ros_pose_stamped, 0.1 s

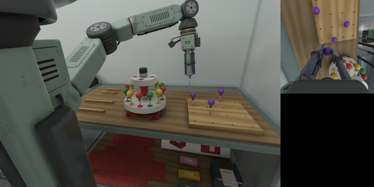R 646 -390 181, -13 -8 -99, -96 27 11, 25. Base. Camera 6 -255 335, 92 14 -38, 12 -99 -6
pose: {position: {x: 0.6461, y: -0.3897, z: 0.1812}, orientation: {x: 0.602, y: -0.794, z: -0.008, w: 0.079}}
gripper: {position: 0.0248}
base: {forward: 0.0000, left: 0.0000, turn_left: 0.000}

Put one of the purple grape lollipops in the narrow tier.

pose: {position: {x: 0.6433, y: -0.3418, z: 0.2087}, orientation: {x: 0.602, y: -0.794, z: -0.005, w: 0.081}}
gripper: {position: 0.0211}
